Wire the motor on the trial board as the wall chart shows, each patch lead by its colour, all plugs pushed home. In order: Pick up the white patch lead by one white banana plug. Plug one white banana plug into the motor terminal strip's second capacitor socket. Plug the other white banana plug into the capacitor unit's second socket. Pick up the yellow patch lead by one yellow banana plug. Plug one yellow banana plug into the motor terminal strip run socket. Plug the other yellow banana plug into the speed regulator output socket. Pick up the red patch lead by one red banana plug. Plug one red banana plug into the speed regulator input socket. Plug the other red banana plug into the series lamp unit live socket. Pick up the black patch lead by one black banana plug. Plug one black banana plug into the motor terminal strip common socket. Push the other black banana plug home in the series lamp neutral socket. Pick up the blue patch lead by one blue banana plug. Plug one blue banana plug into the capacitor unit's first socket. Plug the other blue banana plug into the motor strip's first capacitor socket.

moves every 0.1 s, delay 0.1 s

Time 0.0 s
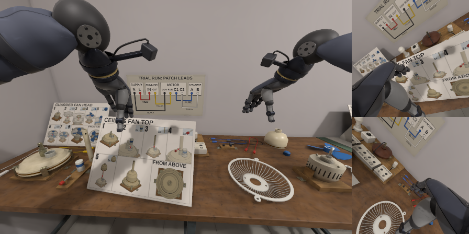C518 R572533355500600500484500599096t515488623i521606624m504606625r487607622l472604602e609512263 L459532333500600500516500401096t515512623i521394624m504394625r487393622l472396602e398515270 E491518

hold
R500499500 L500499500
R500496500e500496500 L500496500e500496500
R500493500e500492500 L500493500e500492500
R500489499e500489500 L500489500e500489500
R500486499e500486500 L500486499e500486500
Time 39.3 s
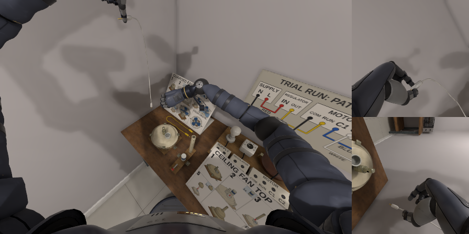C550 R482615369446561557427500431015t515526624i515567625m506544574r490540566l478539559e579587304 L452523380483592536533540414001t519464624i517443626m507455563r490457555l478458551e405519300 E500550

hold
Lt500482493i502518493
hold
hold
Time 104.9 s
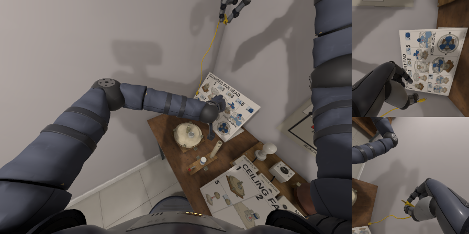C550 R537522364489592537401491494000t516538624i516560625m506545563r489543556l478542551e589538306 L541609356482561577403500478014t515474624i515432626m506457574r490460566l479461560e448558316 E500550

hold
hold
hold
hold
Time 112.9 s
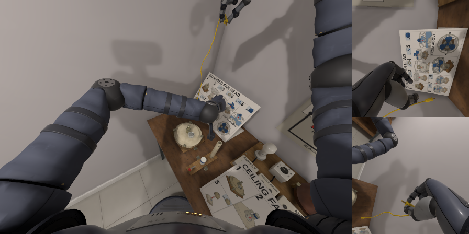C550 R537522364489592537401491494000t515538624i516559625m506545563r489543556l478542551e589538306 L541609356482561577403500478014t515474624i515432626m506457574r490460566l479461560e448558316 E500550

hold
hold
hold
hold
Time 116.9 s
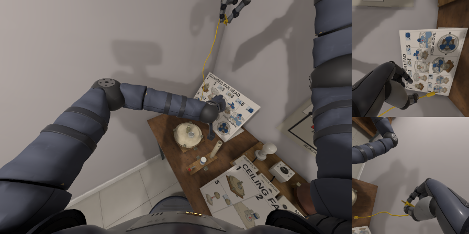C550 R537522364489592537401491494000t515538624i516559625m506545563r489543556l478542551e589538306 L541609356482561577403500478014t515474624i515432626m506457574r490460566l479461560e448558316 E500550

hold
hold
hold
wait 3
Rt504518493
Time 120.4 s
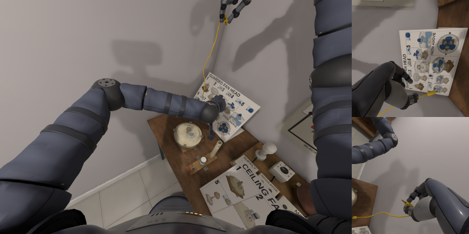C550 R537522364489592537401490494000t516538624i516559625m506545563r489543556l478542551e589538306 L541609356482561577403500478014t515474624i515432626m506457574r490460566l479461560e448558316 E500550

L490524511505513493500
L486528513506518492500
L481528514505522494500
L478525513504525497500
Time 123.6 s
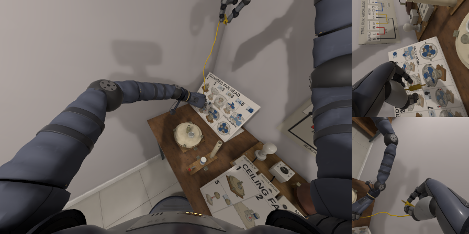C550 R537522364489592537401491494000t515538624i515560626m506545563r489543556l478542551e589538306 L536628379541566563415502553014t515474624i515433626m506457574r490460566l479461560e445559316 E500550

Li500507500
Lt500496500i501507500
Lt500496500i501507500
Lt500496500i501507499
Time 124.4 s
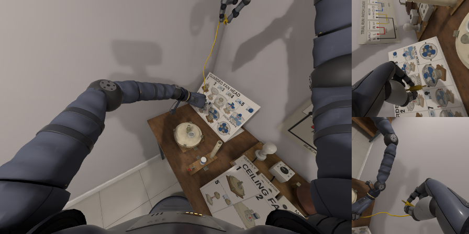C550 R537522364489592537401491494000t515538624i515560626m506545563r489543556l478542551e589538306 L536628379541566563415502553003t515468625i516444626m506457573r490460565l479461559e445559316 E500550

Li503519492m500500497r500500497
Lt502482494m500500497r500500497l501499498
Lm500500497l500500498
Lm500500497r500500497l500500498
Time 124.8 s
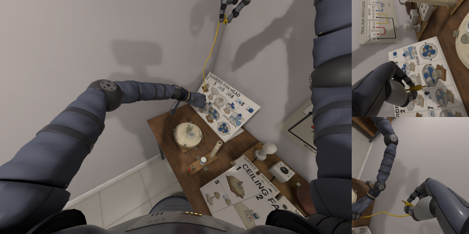C550 R537522364489592537401491494000t515538624i515560626m506545563r489543556l478542551e589538306 L536628379541566563415502553002t515467624i516445626m506456569r490460561l479460556e445559316 E500550

hold
Lm500500497r500499497l500499498
hold
Lm500500497l500499498
Lr499499498l500499498
R497504499499502500500 L497496497501500498500
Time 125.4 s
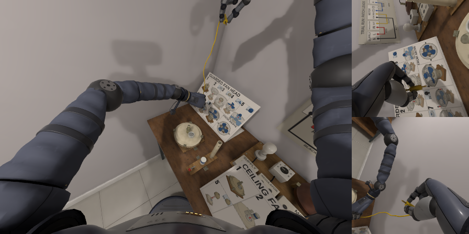C550 R537522364489592537401491494000t515538624i515560626m506545563r489543556l478542551e589538306 L536628379541566563415502553002t515467624i516445626m506456565r490459558l479459553e445559316 E500550

R494511497498504499500 L492491493501500496500m500499498
R491521494497506498500 L484492489501500494500r500498499
R488529492496507497500 L477495486502500493500
R487537491495509497500 L470499483503501493500
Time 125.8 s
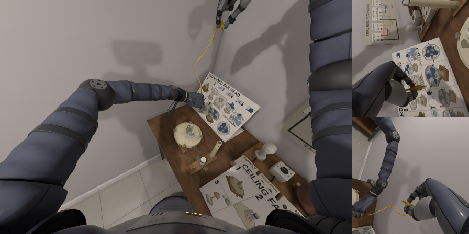C550 R535527363492593535400492499000t515538624i515560626m506545563r489543556l478542551e590542306 L533625377544563564416506553002t515467624i516445626m506455563r490458556l478458551e436559316 E500550

R487543490494510497500 L466501483503502493500
R490546489494511496500t503517494i503482493 L464502483502503494500
R492547488494512496500 L464501484502503495500
R494547487494512495500e511520493 L464500484502504497500
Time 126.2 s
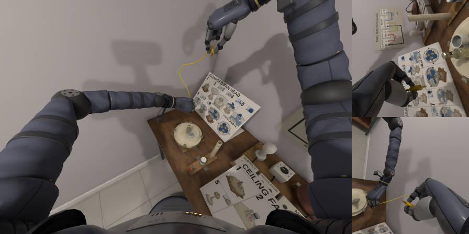C550 R530545358502596528401498515000t515538624i516560626m506545563r489543556l478542551e594553305 L519625369552556565418512555003t515467624i516445626m506455563r490457556l478458551e416566312 E500550

R496547487494511495500e510517493 L464499485501505498500
R498547487494511494500 L464497486501505499500
R499548487493511494500 L464496487500505501500
R501547487493511493500 L464494488500505502500
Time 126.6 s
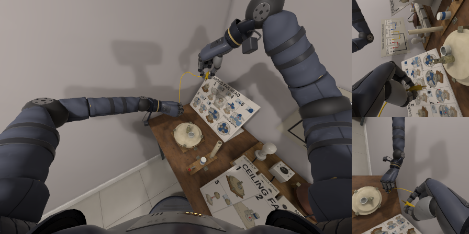C550 R528567352514597517406508532000t515538625i516560625m506545563r489543556l478542551e598562302 L503625363558552563422513561003t515467624i516445626m506455563r490457556l478458551e400567305 E500550

R503547487493511493500 L465493488499505502500
R504546486493510493500 L466492487499506503500
R505546484493509492500 L467491486498505503500
R506545483493508491500 L469491486498504503500
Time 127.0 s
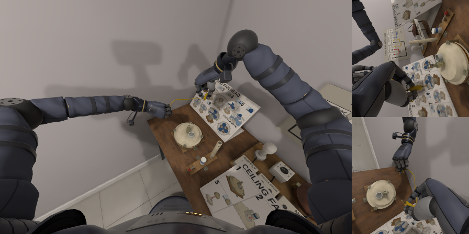C550 R530588346526596504414522545000t515538625i516560625m506545563r489543556l478542551e601570299 L487622357561554558426511567002t515467624i516445626m506455563r490457556l478458551e390561299 E500550

R506544483493508491500 L472490485498504504500
R506540484493507491500 L476491486498503503500
R506534486493505492500 L480492486498502502500
R504526489494503493500 L486494488498501502500
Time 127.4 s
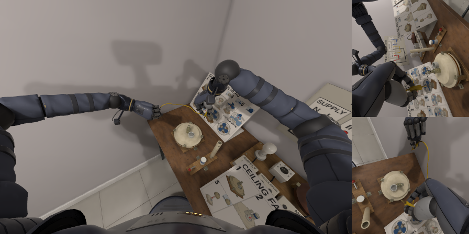C550 R533607338538592489423538552000t515538625i516560625m506545563r489543556l478542551e601576297 L475618350561559553430509570002t515467624i516445626m506455563r490457556l478458551e382555292 E500550

R503519491496503494500 L491495491
R502510494498502496500 L495497495
L498499498499500500500
R500501500
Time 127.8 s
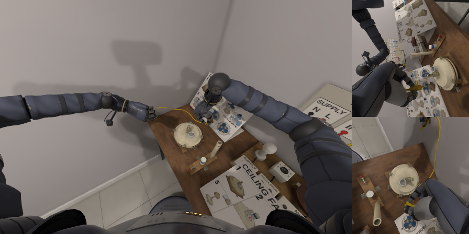C550 R535615334545587482430548552000t515538625i516560625m506545563r489543556l478542551e600579297 L470616346560560552430509571002t515467624i516445626m506455563r490457556l478458551e378552288 E500550

hold
hold
hold
B500500495
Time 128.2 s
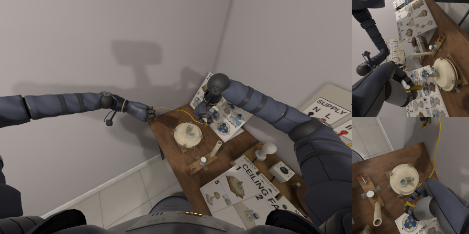C550 R535616334546587482430548552000t515538625i516560625m506545563r489543556l478542551e600579297 L470616346560561551430510571002t515467624i516445626m506455563r490457556l478458551e378552288 E500550

B500500487
Rt501517493 B500500478
R502500500 B500500470
L502500500 B500500463
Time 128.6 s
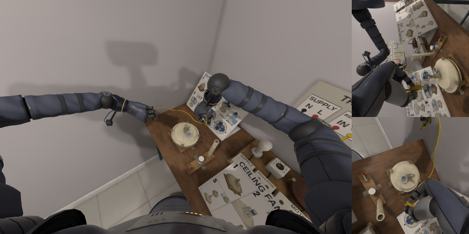C550 R535616334546587482430548552000t515538624i516560625m506545563r489543556l478542551e599579298 L470616346561561551430510571002t515467624i516445626m506455563r490457556l478458551e378552287 E500550

B500500456
R501499499 B500500450
B500500444
R501500499 B500500439
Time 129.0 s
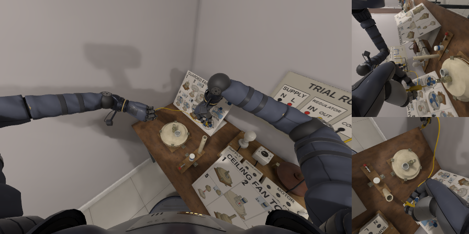C550 R535615334546587482430548552000t515538624i516560625m506545563r489543556l478542551e598579299 L470616346561561551430510571002t515467624i516445626m506455563r490457556l478458551e377552286 E500550

B500500433
L502500500 B500500429
B500500425
B500500423
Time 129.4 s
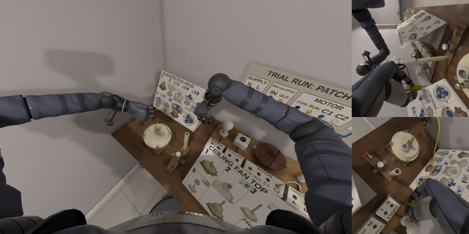C550 R535615334546587482430548552000t515538624i516560625m506545563r489543556l478542551e598579299 L471616346561561551430510571002t515467624i516445626m506455563r490457556l478458551e376552285 E500550

B500500420
L500499499 B500500419
R501500499500501500500 B500500417
B500500417
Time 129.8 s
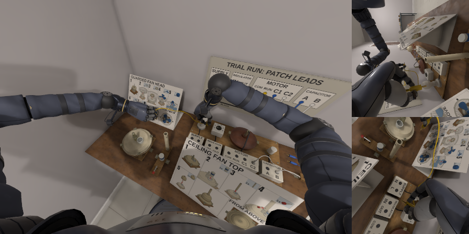C550 R535616334545587481430548552000t515538624i516560625m506545563r489543556l478542551e597579300 L471616346561561551430510571002t515467624i516445626m506455563r490457556l478458551e376552285 E500550

B500500418
R500499500 B500500420
B500500422
B500500425
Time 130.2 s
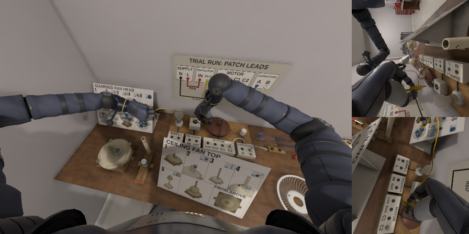C550 R535616334545587481430548553000t515538624i516560625m506545563r489543556l478542551e598579299 L470616346560561551430510571002t515467624i516445626m506455563r490457556l478458551e376552285 E500550

B500500429
B500500433
R499500499 B500500438
B500500444
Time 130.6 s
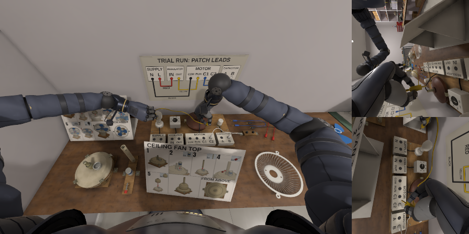C550 R535615334545587481430548553000t515538624i516560625m506545563r489543556l478542551e598579299 L470616346560561551430510571002t515467624i516445626m506455563r490457556l478458551e377552285 E500550

B500500450
L498500500 B500500456
R499500500 B500500463
R499500500500499500500 B500500471
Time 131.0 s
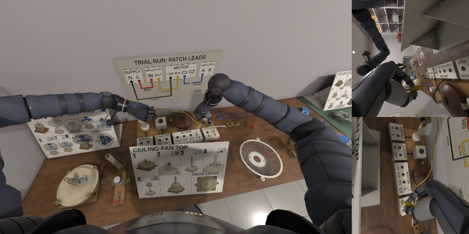C550 R535616334545587481430548553000t515538624i516560625m506545563r489543556l478542551e599579298 L470616346560561551430510571002t515467624i516445626m506455563r490457556l478458551e377552287 E500550

L499500499 B500500478
R499499500 B500500486
B500500494
hold
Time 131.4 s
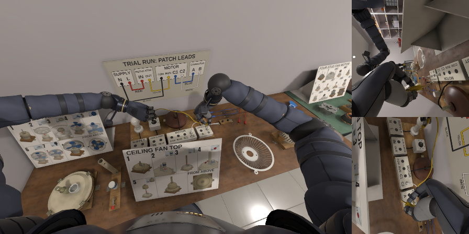C550 R535615334545587482429548552000t515538624i516560625m506545563r489543556l478542551e599579297 L470616346560561551430510571002t515467624i516445626m506455563r490457556l478458551e378552288 E500550

R499500500
hold
hold
hold
R496493499497501503500
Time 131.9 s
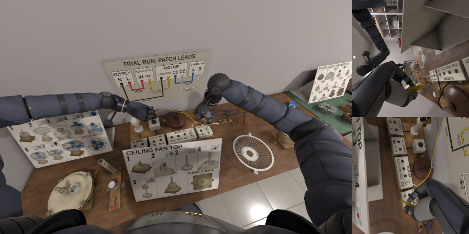C550 R535616334545587482429548552000t515538624i516560625m506545563r489543556l478542551e600579297 L470616346560561551430510571002t515467624i516445626m506455563r490457556l478458551e378552288 E500550

R491484498494502506500 L501501500
R485475498491502509500 L501502500
R480468497488502512500 L502503499500501500500
R475463495485502515500 L503504499
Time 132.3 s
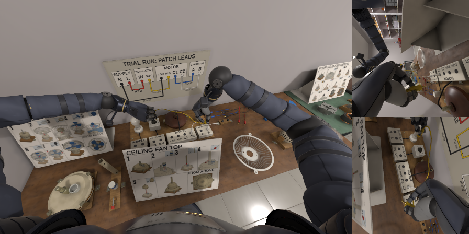C550 R531609333538589473427546550000t515538624i516560625m506545563r489543556l478542551e598578299 L470616346560561551430510571002t515467624i516445626m506455563r490457556l478458551e378552288 E500550

R473461493483502516500 L503505500
R471460493483503515500e485485513 L503505500
R470461492482503514500e486484512 L504505500501501500500
R469462491481504513500e481490512 L505506500
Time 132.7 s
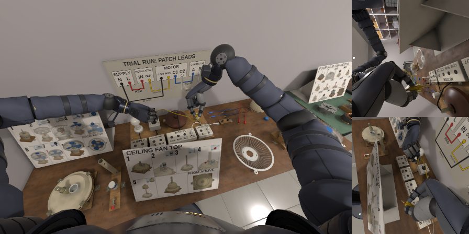C550 R518592329516586451418539542000t515538624i516560625m506545563r489543556l478542551e591574304 L472618346561561551431510571002t515467624i516445626m506455563r490457556l478458551e379554289 E500550

R468464490481504512500 L505507500500501500500
R467466490480505510500 L506508500500501500500
R465468489479506508500 L507509500501502500500
R464470487479507506500t503517494 L509511501501502500500
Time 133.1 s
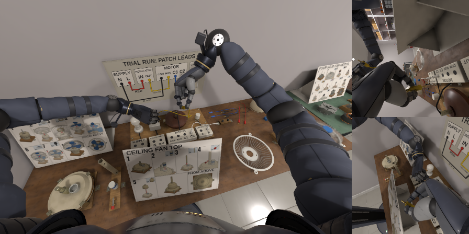C550 R503576324498569428414536537000t515538624i516560625m506545563r489543556l478542551e582572309 L474621346562561550432509573002t515467624i516445626m506455563r490457556l478458551e381556291 E500550

R463473486478509502500 L511513501501502500500
R466480487479512497500 L513514501501503500500
R471489488481514492500 L514515501500503500500
R480498491484515487500 L515515501500503501500
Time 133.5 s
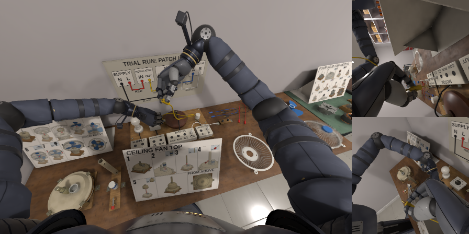C550 R487563318485543411418545536000t515538624i516560625m506545563r489543556l478542551e572571312 L479627346564560548435508575002t515467624i516445626m506455563r490457556l478458551e385560295 E500550

R488505495488516483500 L515515500501503501500
R495510500492517482500 L514513500501502500500
R501514502495517481500 L513512500500502500500
R505517504497517480500 L513511500500502500500
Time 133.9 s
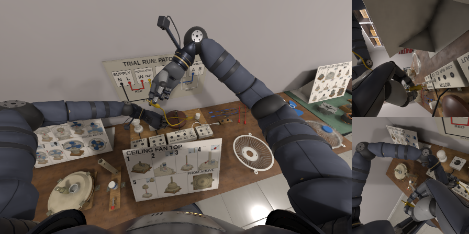C550 R480564316471531409441569542000t515538624i516560625m506545563r489543556l478542551e571569313 L485633347565560546438508578002t515467624i516445626m506455563r490457556l478458551e391564299 E500550

R508518507498517480500 L513511500500502501500
R511518509500517480500e512482499 L511511501500502501500
R514518510501517480500 L511511500
R516518511502517480500 L511510499500501500500
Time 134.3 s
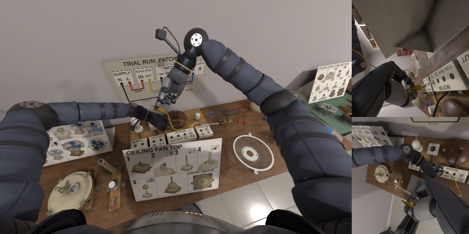C550 R483572319459538417476583550000t515538624i516560625m506545563r489543556l478542551e576563312 L491638347566561544441507580002t515467624i516445626m506455563r490457556l478458551e396568302 E500550

R516519512503517480500 L511510499500501500500
R518519514504517480500 L511511500500501500500
R520519515505517480500 L511512500500501501500
R520518517505517481500 L511513499500501501500
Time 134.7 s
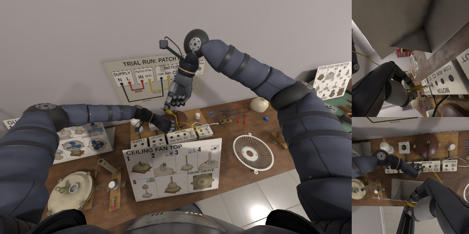C550 R490581325452555431516582554000t515538624i516560625m506545563r489543556l478542551e579557312 L496643347567561543442507581002t515467624i516445626m506455563r490457556l478458551e401571304 E500550

R521517518505517481500 L510514499500501501500
R520515517505515483500 L509515499
R516512514505513486500 L507516499
R512508510504510490500e499491500 L505516499500501500500
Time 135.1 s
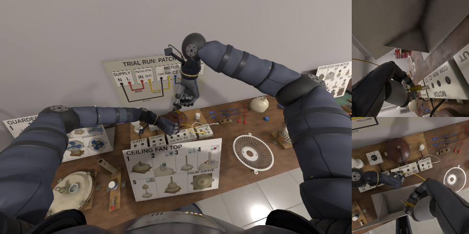C550 R499589333455572448551569552000t515538624i516560625m506545563r489543556l478542551e580552312 L500650346567562541443507582002t515467624i516445626m506455563r490457556l478458551e406576306 E500550

R508504507502507494500e501490499 L503516499
Re499493500 L501510499
R501500501500501499500
hold
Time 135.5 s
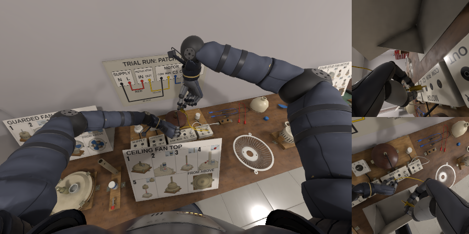C550 R503592337457578455563562547000t515538624i516560625m506545563r489543556l478542551e580549311 L502656346567562541444507582002t515467624i516445626m506455563r490457556l478458551e409580306 E500550

L500500500
hold
L500503502
L500505503
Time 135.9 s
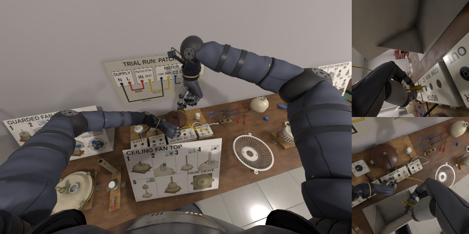C550 R503592337457579455563561547000t515538624i516560625m506545563r489543556l478542551e580548311 L502656346567562541444507582002t515467624i516445626m506455563r490457556l478458551e409580306 E500550

L500506502
L500506501
L500506500
L500505500
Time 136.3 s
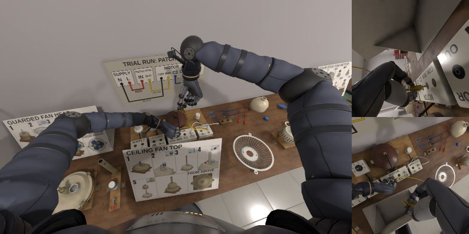C550 R503592337457579455563561547000t515538624i516560625m506545563r489543556l478542551e579548311 L502659347567562541444507582002t515467624i516445626m506455563r490457556l478458551e411582306 E500550

L499505500
L499505500
L499505501499500501500
hold
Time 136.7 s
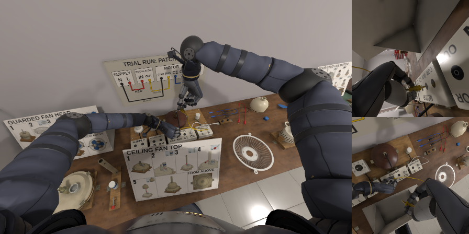C550 R503592337457579455563561547000t515538624i516560625m506545563r489543556l478542551e579549312 L502659347568561541444507582002t513467624i516445626m506455563r490457556l478458551e411583306 E500550

hold
hold
L499502500
L499499500
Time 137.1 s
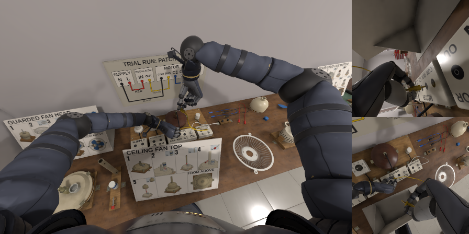C550 R503592337457579455563561547000t515538624i516560625m506545563r489543556l478542551e579549312 L502659347567562540444507582002t513467624i516445626m506455563r490457556l478458551e412583306 E500550

L499497501
L499496501
hold
L500499499
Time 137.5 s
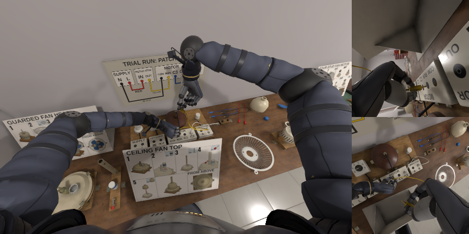C550 R503592337457579455563561547000t515538624i516560625m506545563r489543556l478542551e579548311 L501658347567562540444507582002t515467624i516445626m506455562r490457556l478458551e411582306 E500550

hold
hold
hold
L500501500499500502500
